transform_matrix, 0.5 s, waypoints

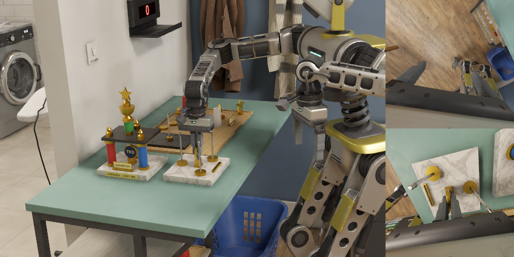R 490 -95 83, 0 0 -100, 81 -59 0, 7. L 308 351 229, 0 0 -100, 0 -100 0, 110. Base. Camera 937 1616 793, -23 -91 -34, -96 26 -5
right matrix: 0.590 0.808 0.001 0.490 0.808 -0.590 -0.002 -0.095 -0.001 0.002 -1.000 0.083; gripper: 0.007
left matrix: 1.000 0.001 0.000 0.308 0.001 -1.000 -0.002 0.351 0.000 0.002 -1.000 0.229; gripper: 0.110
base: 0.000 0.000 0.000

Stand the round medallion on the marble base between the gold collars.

right matrix: 0.589 0.808 0.001 0.490 0.808 -0.589 -0.002 -0.095 0.000 0.002 -1.000 0.078; gripper: 0.000
left matrix: 1.000 0.000 0.000 0.308 0.000 -1.000 -0.002 0.351 0.000 0.002 -1.000 0.229
